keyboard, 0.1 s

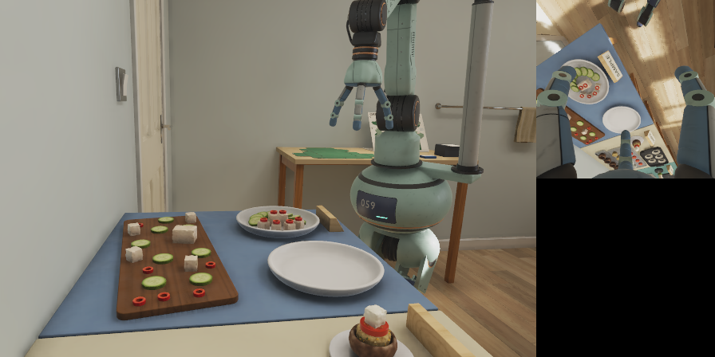R 229 43 932, 0 100 0, 67 0 -74, 142, tips 0 -82 147, 71 41 147, -71 41 147. Base. Camera 309, 1 20 98, 100 -3 0

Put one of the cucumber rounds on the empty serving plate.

B 2 17 -2.4
